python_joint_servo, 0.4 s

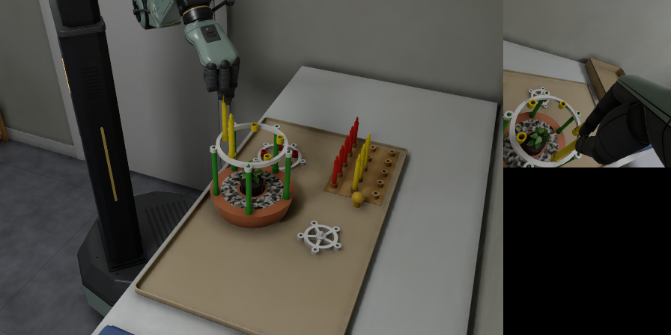R joints 87 4 122 2 -86 -2, 134 -498 305, 1 -5 -100, 11 -99 5, 0, tips 19 46 149, 22 66 151, 8 54 79, -13 51 71. Torso joints 825. Base. Camera -198 -1506 907, 29 74 -60, 93 -37 0
arm.servo_j([1.520, 0.076, 2.128, 0.042, -1.508, -0.042])
arm.gripper.move(0.000)
arm.move_thumb(0.019, 0.046, 0.149)
arm.move_index(0.022, 0.066, 0.151)
arm.move_middle(0.008, 0.054, 0.079)
arm.move_ring(-0.013, 0.051, 0.071)
torso.move(0.825)
base.move(0.000, 0.000, 0.000)

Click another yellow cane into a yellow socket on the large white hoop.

arm.servo_j([1.520, 0.075, 2.122, 0.042, -1.500, -0.043])
arm.move_thumb(0.019, 0.044, 0.149)
arm.move_index(0.022, 0.068, 0.151)
arm.move_middle(0.008, 0.053, 0.081)
arm.move_ring(-0.013, 0.050, 0.072)
